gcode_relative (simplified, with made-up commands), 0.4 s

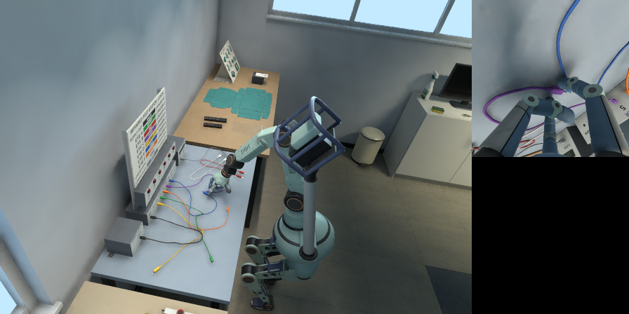R 421 -64 12, 43 6 -90, 89 12 44, 34, tips 0 27 107, 20 11 147, -22 11 147. Base. Camera 212 1174 1236, 6 -79 -61, -98 -16 10

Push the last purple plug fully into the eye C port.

G91 G1 X0.0 Y0.0 Z0.0 A0.0 B0.0 C0.0 S19.2
M100 (index) -11.3 -5.7 -3.5
M100 (middle) 10.4 -5.9 -3.8
